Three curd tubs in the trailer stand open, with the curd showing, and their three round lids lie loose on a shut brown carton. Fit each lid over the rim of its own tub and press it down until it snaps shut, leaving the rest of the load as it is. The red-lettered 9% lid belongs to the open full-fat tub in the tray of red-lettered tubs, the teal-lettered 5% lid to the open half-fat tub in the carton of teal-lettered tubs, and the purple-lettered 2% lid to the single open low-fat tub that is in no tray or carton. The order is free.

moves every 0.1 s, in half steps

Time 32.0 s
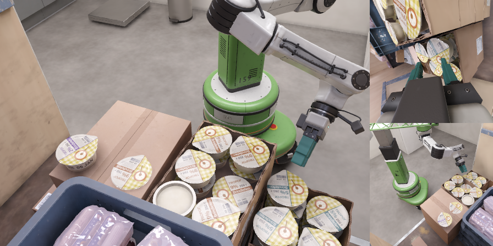C544 R562668378455569443542573554044e521585433

R471524463528500479460
R473524464526500478465
R477520470520500480500
R482514476514500486500
R492506488508500492500
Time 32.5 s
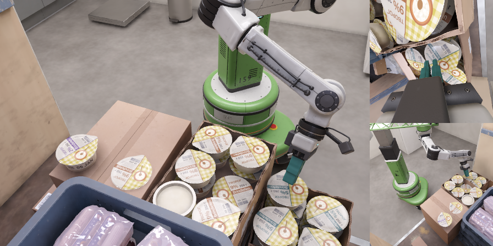C544 R555674370468586460553551568004e516586438

R498502496
hold
hold
hold
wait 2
R500512502
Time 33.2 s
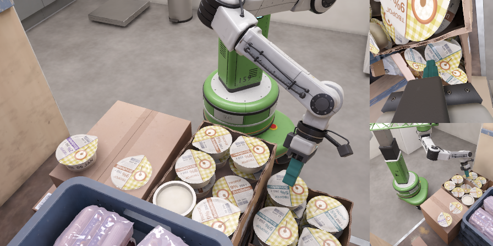C544 R555675369469587461553550568000e516586439

R500524502
R500530500
R500528500
R500528500
R500526502
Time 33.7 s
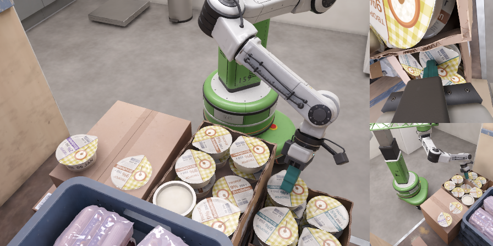C544 R555682369469586461553550568000e516591437

R502526502
R500534502
R500532502
hold
hold
hold
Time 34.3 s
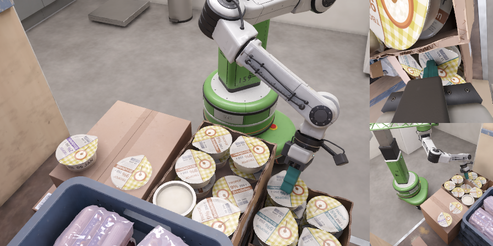C544 R555683369468586459553552567000e516592437

R500502502504498498500
R500472502
R500434500502496498500
R500400500
R500390502500496500500
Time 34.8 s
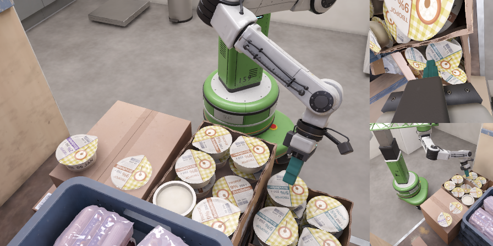C544 R555670369470587460552550569000e516583440

R496394502500494500500
R466416501504490498500
R436444499506486496500
R410472500510482494500
R400492502512478492500
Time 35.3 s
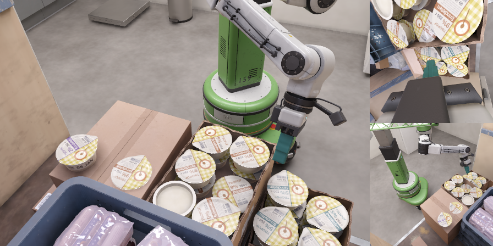C544 R546651369475588460546547575000e511572455

R396500502512476492500
R396500502510476494500
R394500500508478496500
R394500502506478498500
R396500502504476500500
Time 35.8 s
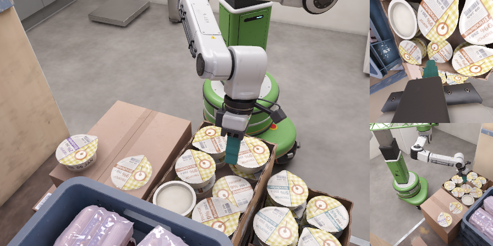C544 R518651369488593466532537587000e503581469

R394500502500476502500
R394500502496476502500
R394500502492476502500
R394500502488476502500
R396500502484476502500
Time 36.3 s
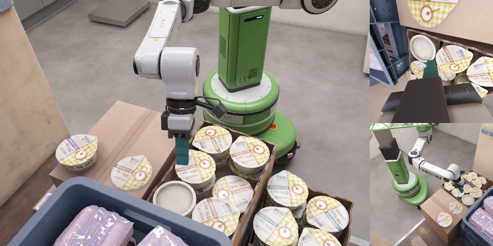C544 R486651370496592460510540591000e500593475

R396500502482476504500
R396500500482478502500
R398500500482478502500
R406502500482478502500
R438514501488482500500
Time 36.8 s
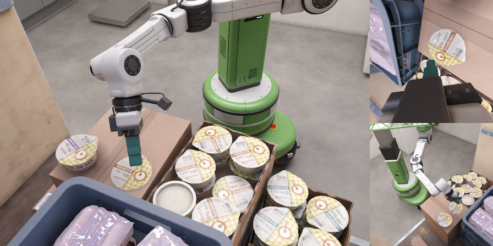C544 R459651370506584445491555583000e500607471

R470526499494488500500
R490520500
hold
hold
hold
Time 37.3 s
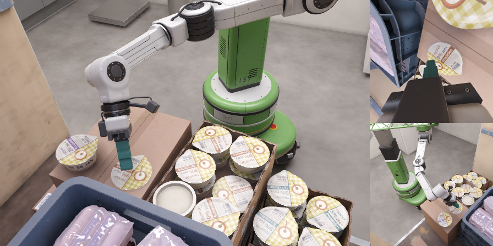C544 R455655370509582444487557581000e502610467

hold
R502516500
R502532500
R500540500
R500534500
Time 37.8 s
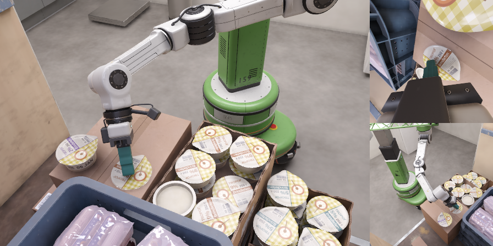C544 R455660370509582444487557581000e502613467

R502522500
R502510502
R510510520500500500500
R521510542
R531512565
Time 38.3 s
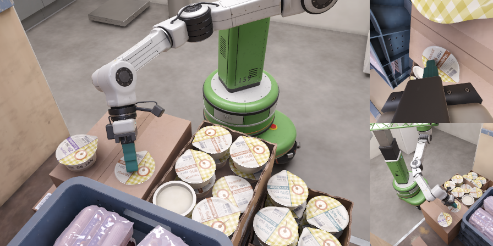C544 R457662374509581442487559580000e501615474

R537512573
R539512577
R537512577
R537512577
R539512577
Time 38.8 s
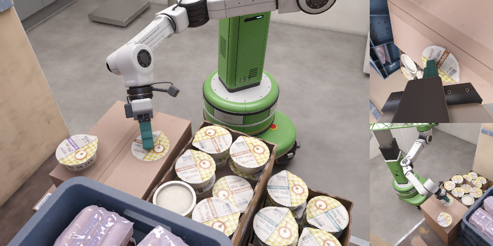C544 R466661392508581442487559580000e500616499

R539512577
R539512577
R539514579
R537514575
R533514565
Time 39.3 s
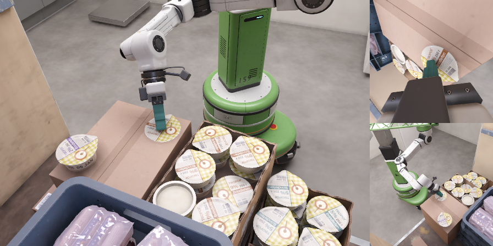C544 R473662409508581442487559580000e504617518

R500498496500500500510
R500496498498500500505
hold
hold
hold
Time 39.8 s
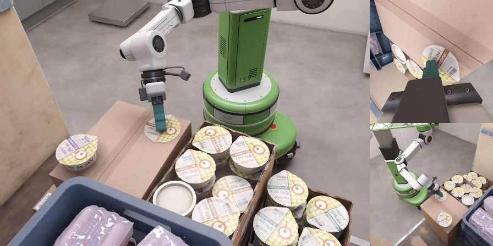C544 R473661409508580441487559579000e504618518

R500506500504500500500
R502512502506500500500
R508512512
R514512526
R517512534
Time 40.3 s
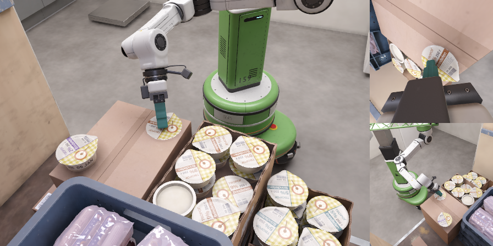C544 R475661412508581442487558580000e504617520

R519512536504498498500
R519512536
R517512532
R512512522
R508508512502500500540
